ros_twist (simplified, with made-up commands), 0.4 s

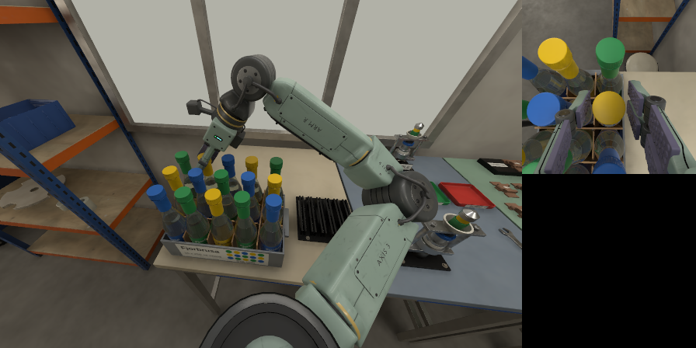R 581 197 224, 0 57 -82, 100 0 0, 46. Base. Head 6 42. Camera 239 9 506, 74 8 -67, 11 -99 0

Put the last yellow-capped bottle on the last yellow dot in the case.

twist: {linear: {x: 0.002, y: -0.007, z: 0.134}, angular: {x: 0.00, y: 0.00, z: -0.06}}
gripper: {position: 0.046}
cmd_vel: {linear: {x: 0.000, y: 0.000}, angular: {z: 0.000}}
head: {pan: 0.00, tilt: 0.00}
